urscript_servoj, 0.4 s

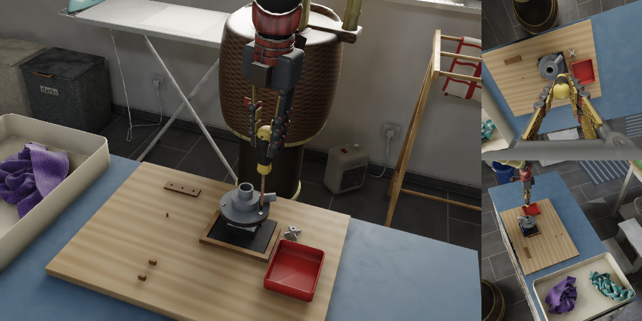R joints -19 23 25 82 0 50 26, 623 209 293, -1 0 -100, 13 99 0, 31. Torso joints 413. Camera 1292 459 759, -74 -33 -59, -44 90 4
servoj([-0.3351, 0.3973, 0.4405, 1.4332, 0.0051, 0.8750, 0.4595])
rq_move(195)
set_torso([0.413])

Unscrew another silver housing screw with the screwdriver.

servoj([-0.3297, 0.3837, 0.4476, 1.4460, 0.0131, 0.8619, 1.4224])
rq_move(255)
